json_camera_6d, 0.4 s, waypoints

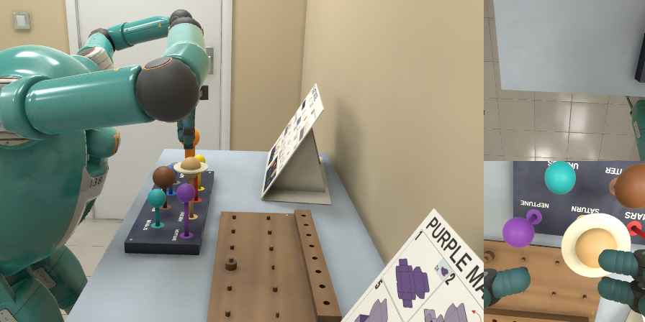R -120 -35 1025, -2 95 32, -15 -32 94, 48, tips 0 -33 130, 12 32 131, -12 32 131. L -193 -210 1516, -3 95 32, -1 32 -95, 126, tips 0 75 145, 12 -74 147, -12 -74 147. Base. Camera 508, 3 -95 -32
{"right": {"position": [-0.120, -0.035, 1.025], "rotation": [-0.988, 0.026, -0.153, -0.153, -0.317, 0.936], "gripper": 0.048, "thumb": [0.000, -0.033, 0.130], "index": [0.012, 0.032, 0.131], "middle": [-0.012, 0.032, 0.131]}, "left": {"position": [-0.193, -0.210, 1.516], "rotation": [1.000, 0.028, 0.001, -0.008, 0.319, -0.948], "gripper": 0.126, "thumb": [0.000, 0.075, 0.145], "index": [0.012, -0.074, 0.147], "middle": [-0.012, -0.074, 0.147]}, "base": [0.000, 0.000, 0.000]}

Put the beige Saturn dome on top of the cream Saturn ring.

{"right": {"position": [-0.128, -0.035, 0.941], "rotation": [-0.988, 0.026, -0.153, -0.153, -0.317, 0.936], "gripper": 0.048, "thumb": [0.000, -0.033, 0.130], "index": [0.012, 0.031, 0.131], "middle": [-0.012, 0.032, 0.131]}, "left": {"position": [-0.193, -0.211, 1.516], "rotation": [1.000, 0.027, 0.001, -0.008, 0.320, -0.947], "gripper": 0.126, "thumb": [0.000, 0.075, 0.145], "index": [0.012, -0.074, 0.147], "middle": [-0.012, -0.074, 0.147]}, "base": [0.000, 0.000, 0.000]}
